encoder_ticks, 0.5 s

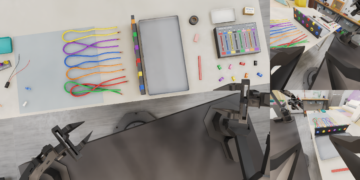R joints -27 -53 133 65 97 81, 215 -344 251, 36 82 -44, 93 -27 26, 66. L joints 48 -28 132 46 25 131, 260 155 178, 32 -80 -50, -91 -40 7, 48. Camera 290 -56 982, 7 -2 -100, -31 -95 0
1741,1443,3561,2783,3153,2966,66,2595,1729,3549,2571,2330,3538,48

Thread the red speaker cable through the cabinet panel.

1741,1443,3561,2783,3153,2966,66,2515,2030,3297,2575,2511,3350,35
